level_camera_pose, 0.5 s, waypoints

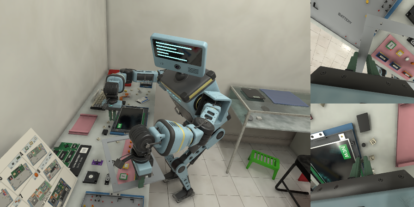R -206 695 1039, 0 100 0, -100 0 3, 10. L -6 629 526, 1 100 0, -36 1 93, 26. Base. Camera 742, 4 48 88, 100 -9 0
R449674510500600500400500503010 L499657382501600500464501593026 B500500500

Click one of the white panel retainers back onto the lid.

R458677490500600500400500503000 L499657382501600500464501593000
